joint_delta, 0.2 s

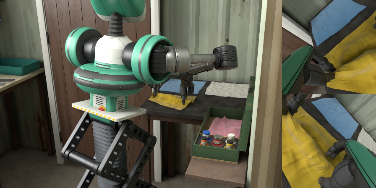R joints 96 41 -114 109 -134 41 -121, 499 -55 808, 1 1 -100, 85 53 1, 54, tips 15 12 125, 23 81 125, 7 82 125, -10 40 66, -21 39 59. L joints 65 44 -81 119 26 -90 91, 468 113 821, 0 0 -100, -95 -30 0, 0, tips 13 -38 125, 23 -48 125, 6 -50 124, -10 -43 56, -22 -41 51. Torso joints 237. Base. Camera -979 -1004 1487, 72 61 -34, 64 -77 -3

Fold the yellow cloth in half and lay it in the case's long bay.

R496497499497497496498500i500500500m500500500r500500500l500500499 L496497498487493511499500t505464482i496514493m499514492r500500500l500500500 B500500500
